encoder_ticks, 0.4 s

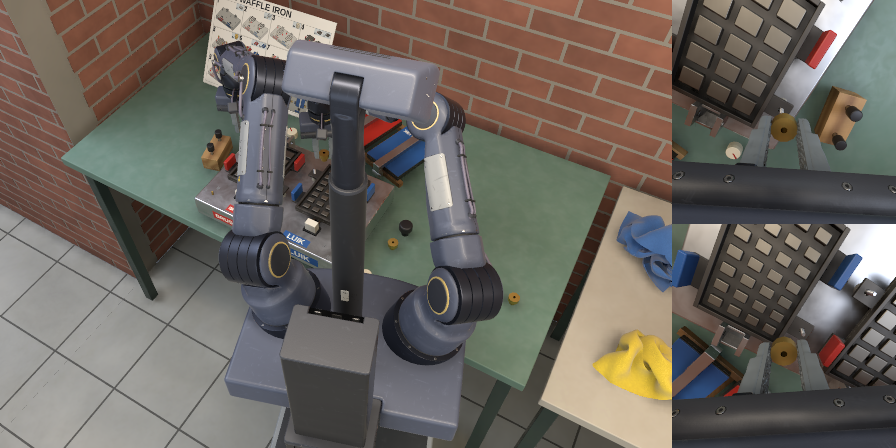R joints -28 70 30 56 -44 77 -137, 494 168 997, 0 0 -100, -30 96 0, 26. L joints -10 52 -54 70 24 65 151, 553 399 985, 0 0 -100, -12 99 0, 25. Torso joints 580. Base. Camera -560 -105 2096, 60 14 -79, 21 -98 -1
1729,2850,2390,2689,1547,2929,495,26,1936,2637,1429,2843,2325,2784,3766,25,580,0,0,2048

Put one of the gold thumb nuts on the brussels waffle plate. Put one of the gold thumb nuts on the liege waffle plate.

1705,2897,2409,2631,1529,2944,362,0,1935,2637,1429,2843,2325,2784,3766,0,580,0,0,2048
